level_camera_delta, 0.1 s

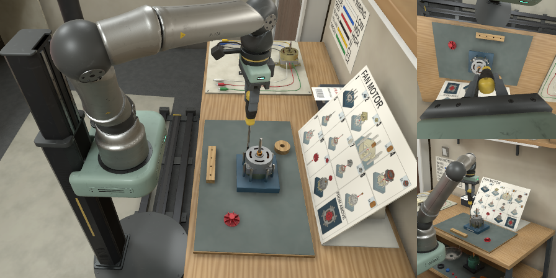R 99 539 693, -1 100 -1, -16 0 99, 31. Base. Camera 802, -1 69 72, 100 2 0

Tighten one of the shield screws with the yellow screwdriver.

R500500499501493500491 B500500500
